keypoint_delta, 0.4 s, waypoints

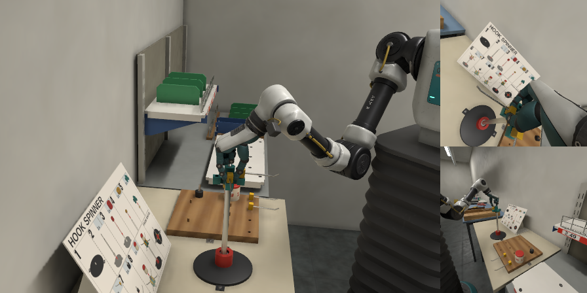R 51 480 1064, 0 100 9, -100 0 -1, 5, tips 15 32 124, 16 58 126, 7 45 63, -10 43 56, -22 42 51. Base. Camera 764, 2 35 93, 100 -6 0

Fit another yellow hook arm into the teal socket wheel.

R502469512511501493486500497t500492500i499511500m500500503r500499504l501499503 B500500500
